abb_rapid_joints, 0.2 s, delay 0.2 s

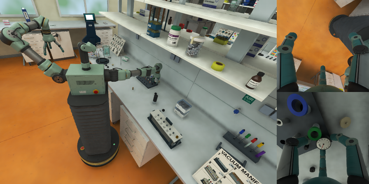R joints 71 74 -81 34 -113 90 -127, 368 -779 950, 4 -8 -100, -50 -87 4, 47, tips 0 -32 146, 27 15 146, -27 15 147. L joints 0 140 25 105 -73 115 -99, 320 319 1366, 0 0 -100, 0 -100 0, 142, tips 0 82 147, 71 -41 147, -71 -41 147. Torso joints 447. Base. Camera -922 -195 1903, 74 -21 -64, -18 -98 11
T_ROB_R: MoveAbsJ [70.7,73.7,-81.2,34.1,-112.9,89.7,-126.9], vmax, fine, tool0;
T_ROB_R: g_MoveTo 46.7;
T_ROB_R: Set_thumb [0.0,-31.8,146.3];
T_ROB_R: Set_index [27.2,15.4,146.3];
T_ROB_R: Set_middle [-27.1,15.3,146.6];
T_ROB_L: MoveAbsJ [0.1,140.1,25.4,105.2,-73.4,114.8,-98.8], vmax, fine, tool0;
T_ROB_L: g_MoveTo 142.1;
T_ROB_L: Set_thumb [0.0,82.0,146.6];
T_ROB_L: Set_index [71.1,-41.0,146.5];
T_ROB_L: Set_middle [-71.1,-41.0,146.5];
Set_torso [446.7];
Set_base [0.0,0.0,0.0];

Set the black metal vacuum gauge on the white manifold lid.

T_ROB_R: MoveAbsJ [70.4,73.6,-81.2,33.8,-112.7,89.4,-126.9], vmax, fine, tool0;
T_ROB_R: g_MoveTo 36.9;
T_ROB_R: Set_thumb [0.0,-26.2,146.9];
T_ROB_R: Set_index [23.0,12.8,146.8];
T_ROB_R: Set_middle [-22.8,13.7,147.1];
Set_base [0.2,0.0,0.0];
